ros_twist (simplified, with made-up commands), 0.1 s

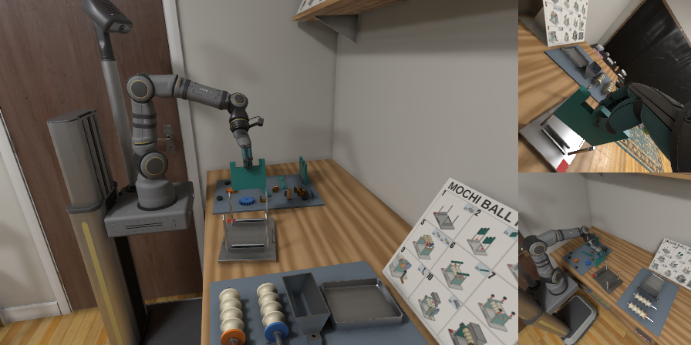R 399 -145 1055, 1 -10 -99, -1 -99 10, 7, tips 13 29 104, 20 48 105, 5 49 105. Base. Camera 340 -1075 1391, 10 93 -37, 99 -12 -5

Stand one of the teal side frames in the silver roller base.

twist: {linear: {x: -0.003, y: -0.002, z: -0.066}, angular: {x: 0.00, y: 0.00, z: 0.00}}
gripper: {position: 0.000}
thumb: {thumb_x: 0.000, thumb_y: 0.000, thumb_z: 0.000}
index: {index_x: 0.000, index_y: 0.000, index_z: 0.000}
middle: {middle_x: 0.000, middle_y: 0.000, middle_z: 0.000}
cmd_vel: {linear: {x: 0.000, y: 0.000}, angular: {z: 0.00}}
